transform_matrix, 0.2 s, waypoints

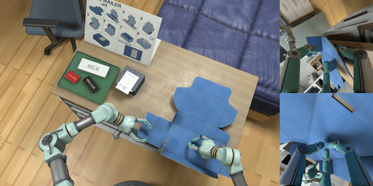R 543 -97 764, 12 60 -79, -99 1 -14, 12, tips 0 -14 146, 12 7 147, -12 6 147. L 477 142 797, 3 -85 -52, -1 52 -85, 53, tips 0 35 147, 30 -17 146, -29 -17 147. Base. Camera 260 63 2052, 30 15 -94, 43 -90 0
right matrix: 0.079 -0.990 0.119 0.543 -0.802 0.008 0.597 -0.097 -0.592 -0.143 -0.794 0.764; gripper: 0.012; thumb: 0.000 -0.014 0.146; index: 0.012 0.007 0.147; middle: -0.012 0.006 0.147
left matrix: -0.999 -0.014 0.028 0.477 -0.032 0.520 -0.853 0.142 -0.002 -0.854 -0.520 0.797; gripper: 0.053; thumb: 0.000 0.035 0.147; index: 0.030 -0.017 0.146; middle: -0.029 -0.017 0.147
base: 0.000 0.000 0.000

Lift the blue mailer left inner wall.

right matrix: 0.072 -0.991 0.111 0.542 -0.805 0.008 0.593 -0.099 -0.589 -0.132 -0.797 0.754; gripper: 0.036; index: 0.046 0.020 0.153; middle: -0.012 0.007 0.147
left matrix: -0.999 -0.016 0.027 0.489 -0.032 0.468 -0.883 0.130 0.002 -0.883 -0.469 0.834; gripper: 0.052; thumb: 0.000 0.034 0.147; middle: -0.030 -0.017 0.147
